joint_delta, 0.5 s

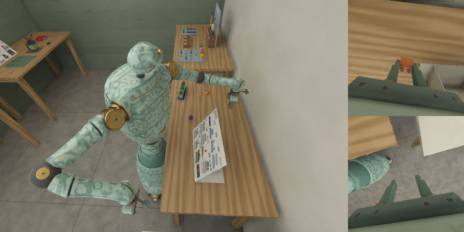R joints 37 95 -62 126 -126 74 166, 283 -432 178, 0 -1 -100, 48 -88 1, 50. L joints 27 52 -9 89 104 -133 77, 431 481 193, -1 -2 -100, 38 -92 2, 31. Torso joints 393. Base. Camera 586 -487 1087, -39 54 -74, 83 55 -3

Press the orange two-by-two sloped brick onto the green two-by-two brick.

R500499500499500500500500 L293577634631535559530470
